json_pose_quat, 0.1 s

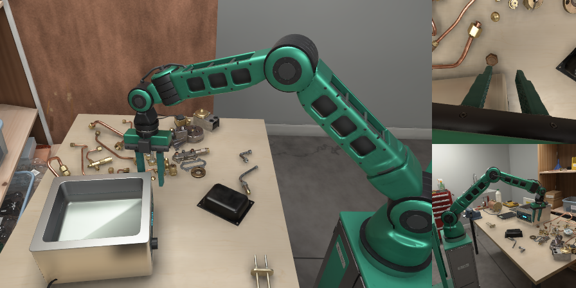R 932 -266 79, -4 18 -98, -99 13 6, 45. Camera 774 502 830, -3 -79 -62, -100 1 4
{"arm": {"position": [0.932, -0.266, 0.079], "rotation": [0.045, -0.655, 0.750, 0.081], "gripper": 0.045}}

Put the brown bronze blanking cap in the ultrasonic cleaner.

{"arm": {"position": [0.944, -0.264, 0.081], "rotation": [0.065, -0.712, 0.693, 0.090]}}
